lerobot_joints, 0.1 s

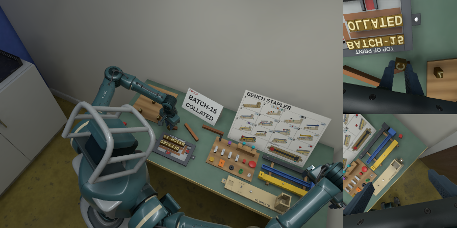R joints 125 55 -97 53 -90 102 -172, 531 -517 385, 29 -5 -96, -20 -98 0, 110. L joints 99 42 -109 108 92 -75 -111, 436 168 77, 0 0 -100, -8 100 0, 21. Torso joints 354. Base. Camera -37 -395 1203, 38 45 -81, 76 -65 1
{"right_j1.pos": 124.9, "right_j2.pos": 55.1, "right_j3.pos": -97.3, "right_j4.pos": 52.6, "right_j5.pos": -89.6, "right_j6.pos": 102.2, "right_j7.pos": -172.3, "right_grip.pos": 100, "left_j1.pos": 98.8, "left_j2.pos": 41.7, "left_j3.pos": -109.1, "left_j4.pos": 107.7, "left_j5.pos": 92.1, "left_j6.pos": -75.4, "left_j7.pos": -110.9, "left_grip.pos": 19, "t1.pos": 353.5, "forward.pos": 0.0, "left.pos": 0.0, "turn_left.pos": 0.0}

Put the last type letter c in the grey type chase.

{"right_j1.pos": 124.9, "right_j2.pos": 55.0, "right_j3.pos": -97.3, "right_j4.pos": 52.4, "right_j5.pos": -89.5, "right_j6.pos": 102.3, "right_j7.pos": -172.4, "right_grip.pos": 100, "left_j1.pos": 98.0, "left_j2.pos": 33.6, "left_j3.pos": -107.5, "left_j4.pos": 107.7, "left_j5.pos": 92.2, "left_j6.pos": -75.5, "left_j7.pos": -131.2, "left_grip.pos": 0, "t1.pos": 352.3, "forward.pos": -0.2, "left.pos": 0.2, "turn_left.pos": 0.0}
